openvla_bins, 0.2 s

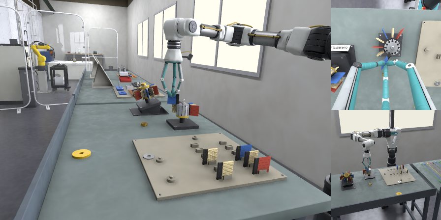R 31 -73 1037, -3 97 25, -21 24 -95, 0, tips 0 -8 198, 4 2 199, -4 2 199. Base. Camera 1179, 4 -97 -25

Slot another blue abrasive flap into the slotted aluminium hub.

127 141 131 125 130 126 22 128 128 128 128 128 128 128 128 128 128 128 128
